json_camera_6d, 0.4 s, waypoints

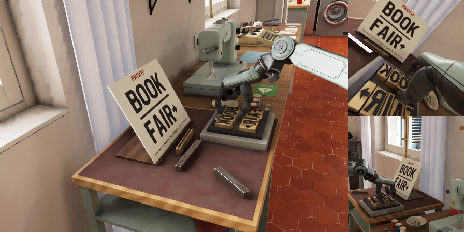R 192 -20 979, -9 86 50, -91 -27 31, 38, tips 19 16 148, 20 92 150, 8 54 75, -14 51 67. Base. Camera 484, -6 -90 -44
{"arm": {"position": [0.192, -0.020, 0.979], "rotation": [-0.408, 0.427, -0.807, -0.909, -0.273, 0.315], "gripper": 0.038, "thumb": [0.019, 0.016, 0.148], "index": [0.020, 0.092, 0.150], "middle": [0.008, 0.054, 0.075], "ring": [-0.014, 0.051, 0.067]}, "base": [0.000, 0.000, 0.000]}

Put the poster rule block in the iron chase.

{"arm": {"position": [0.191, -0.036, 0.971], "rotation": [-0.407, 0.427, -0.807, -0.909, -0.272, 0.315], "gripper": 0.037, "thumb": [0.019, 0.018, 0.148], "index": [0.020, 0.093, 0.150], "middle": [0.008, 0.053, 0.086], "ring": [-0.013, 0.048, 0.077]}, "base": [0.001, 0.000, 0.000]}
